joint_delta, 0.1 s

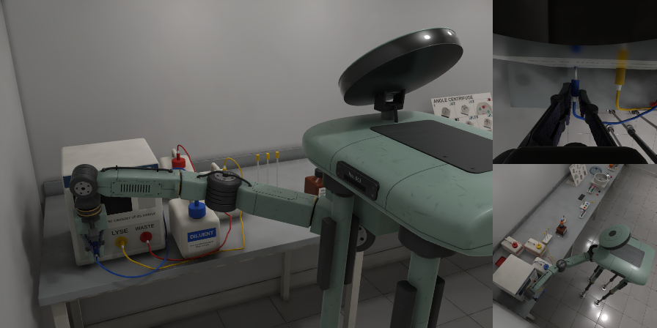R joints -48 98 -87 34 82 -97 79, 565 635 876, 18 0 -98, 3 -100 1, 12. Torso joints 595. Base. Camera -578 621 1565, 87 -34 -37, -37 -93 0

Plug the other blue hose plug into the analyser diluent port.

R490499499461493504472488 B500500500
